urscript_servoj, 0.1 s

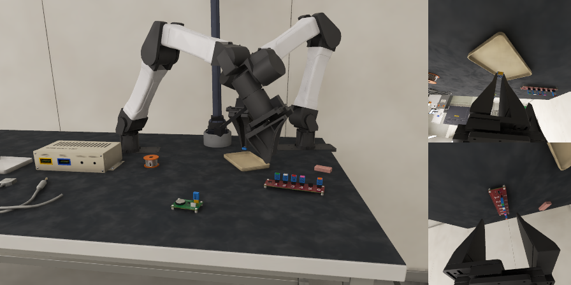R joints 50 36 70 41 81 -15, 387 110 81, 23 51 -83, -92 39 -1, 66. L joints 66 -15 135 37 108 33, 191 77 51, 44 -22 -87, 49 87 3, 11. Camera 1138 -41 325, -96 2 -27, 3 100 -1
servoj([0.8688, 0.6283, 1.2218, 0.7160, 1.4124, -0.2602]) # right
rq_move(31) # right
servoj([1.1600, -0.2566, 2.3533, 0.6386, 1.8925, 0.5738]) # left
rq_move(218) # left

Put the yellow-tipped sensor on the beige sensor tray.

servoj([0.8662, 0.5969, 1.2021, 0.7721, 1.4122, -0.2602]) # right
rq_move(32) # right
servoj([1.1590, -0.2466, 2.3568, 0.6092, 1.8878, 0.5645]) # left
rq_move(227) # left
